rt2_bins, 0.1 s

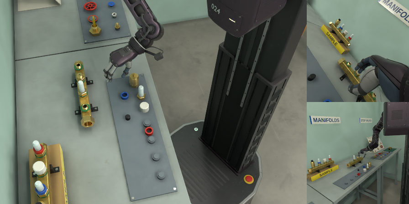R 348 -227 139, 32 -8 -95, 93 -14 32, 40, tips 13 13 104, 20 66 105, 6 66 105, -9 34 55, -18 33 50. Base. Camera 786 498 1123, -38 -46 -80, -77 63 0

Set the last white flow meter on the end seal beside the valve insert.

0 115 136 121 130 144 138 127 128 128 128 128 128 128 128 128 128 128 128 128 128 128 128 128 128 128
